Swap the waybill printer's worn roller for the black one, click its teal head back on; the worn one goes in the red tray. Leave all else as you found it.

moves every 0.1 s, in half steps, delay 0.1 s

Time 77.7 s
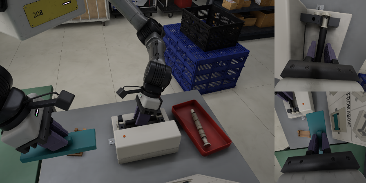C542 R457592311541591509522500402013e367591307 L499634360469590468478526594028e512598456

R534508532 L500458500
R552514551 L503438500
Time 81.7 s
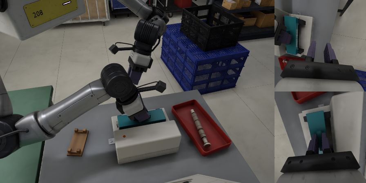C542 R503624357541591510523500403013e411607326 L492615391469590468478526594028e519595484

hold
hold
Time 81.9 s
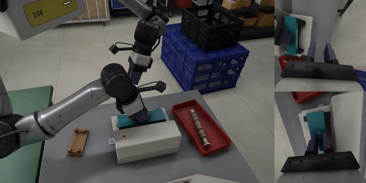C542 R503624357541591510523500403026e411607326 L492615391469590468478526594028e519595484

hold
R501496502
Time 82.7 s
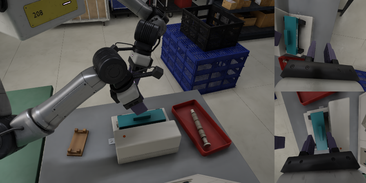C542 R498607356542590510523500403047e413602322 L492615391469590468478526594028e519595484

R468448494e496474471
R479466495e496468468
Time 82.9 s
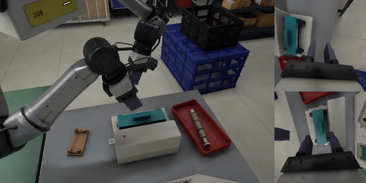C542 R494601355542590510523500403050e412600319 L492615391469590468478526594028e519595484

R489484496e498476477
hold
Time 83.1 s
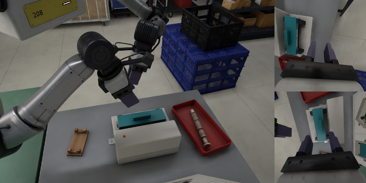C542 R493599354542590509523499403050e412597316 L492615391469590468478526594028e519595484

R498500501
L500500500
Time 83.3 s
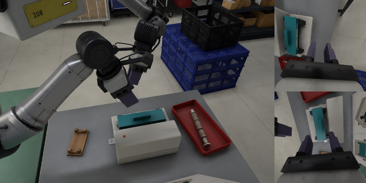C542 R493599355542590510523500403050e412597315 L492615391469590468478526594028e519595484

hold
hold
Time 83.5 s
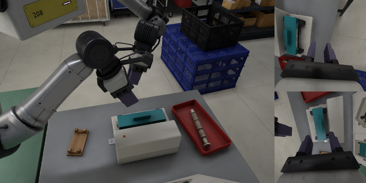C542 R493599354542590510523500403050e412597315 L492615391469590468478526594028e519595484

hold
hold
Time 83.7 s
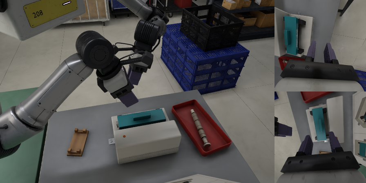C542 R493599355542590510523500403050e412597315 L492615391469590468478526594028e519595484

hold
hold
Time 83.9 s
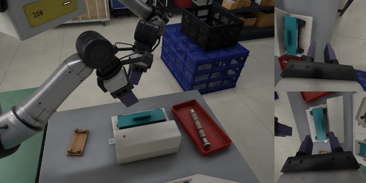C542 R493599355542590510523500403050e412597315 L492615391469590468478526594028e519595484

hold
hold
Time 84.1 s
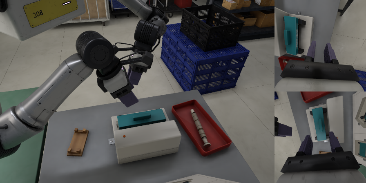C542 R493599355542590510523500403050e412597315 L492615391469590468478526594028e519595484

hold
hold
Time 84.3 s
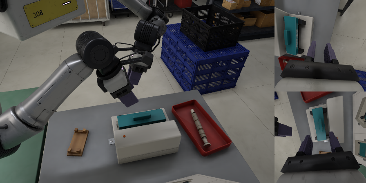C542 R493599355542590510523500403050e412597315 L492615391469590468478526594028e519595484

done
